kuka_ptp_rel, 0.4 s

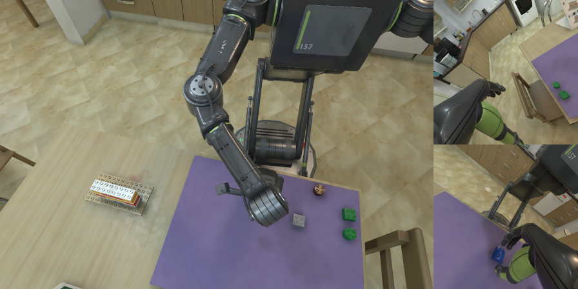R joints 77 21 -88 58 108 -107 -129, 471 -151 61, -1 -3 -100, -98 17 1, 39, tips 15 20 125, 24 74 125, 6 73 125, -10 40 66, -21 39 60. L joints 84 67 -54 121 74 -93 48, 446 287 304, 0 -1 -100, -100 0 0, 96, tips 15 12 123, 21 -106 124, 4 -106 125, -13 -107 122, -28 -104 102. Torso joints 360. Base. Camera 746 -232 738, -53 -7 -85, -11 99 -1

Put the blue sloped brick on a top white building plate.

R: PTP_REL {A1 -0.36, A2 -0.80, A3 -0.12, A4 -0.73, A5 -0.50, A6 0.03, A7 -0.97}
